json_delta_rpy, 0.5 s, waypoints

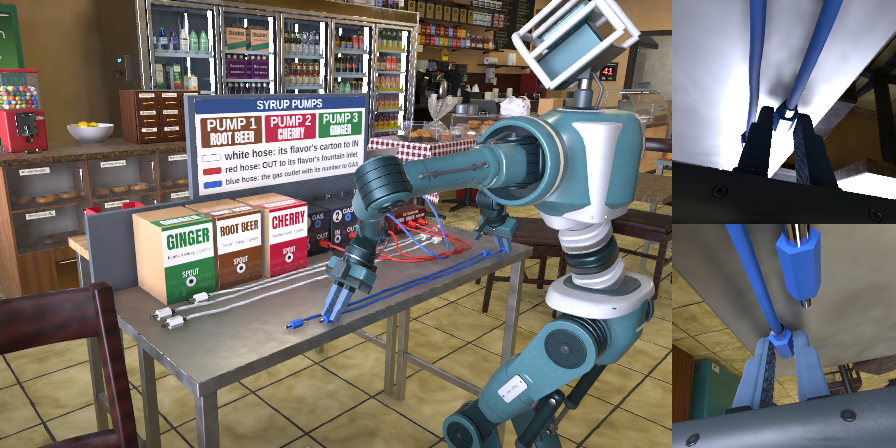R 320 -262 817, 1 -57 -82, 100 0 1, 17. L 313 473 817, 1 57 -82, -100 -1 -2, 18. Base. Camera -480 1197 1326, 71 -65 -27, -68 -74 2

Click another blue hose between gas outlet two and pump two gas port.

{"right": {"position": {"x": 0.8, "y": 1.6, "z": 20.9}, "rotation": {"roll": 0.1, "pitch": 0.0, "yaw": 0.0}, "grip": 0.00}, "left": {"position": {"x": 0.3, "y": -1.8, "z": 20.1}, "rotation": {"roll": 0.0, "pitch": 0.1, "yaw": -0.5}, "grip": 0.00}, "base": {"forward": 0.4, "left": -0.3, "turn_left": 0.0}}
